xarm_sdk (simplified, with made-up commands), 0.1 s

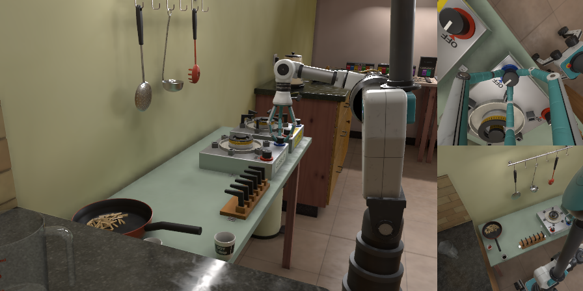R 374 -545 876, -1 7 -100, -24 97 7, 28, tips 0 -19 198, 18 11 198, -18 11 198. Camera 142 1017 1357, 29 -90 -31, -95 -31 1
arm.set_servo_cartesian([373.6, -545.3, 875.7, 176.1, 0.1, -166.2])
arm.set_gripper_position(136)
arm.move_thumb(0.0, -19.3, 197.6)
arm.move_index(17.8, 10.7, 198.4)
arm.move_middle(-18.4, 10.6, 198.3)

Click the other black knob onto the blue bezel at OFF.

arm.set_servo_cartesian([373.1, -545.8, 861.6, 176.0, 0.0, -165.8])
arm.set_gripper_position(130)
arm.move_thumb(0.0, 7.1, 188.4)
arm.move_index(-22.7, -12.2, 176.9)
arm.move_middle(23.3, -12.3, 176.6)
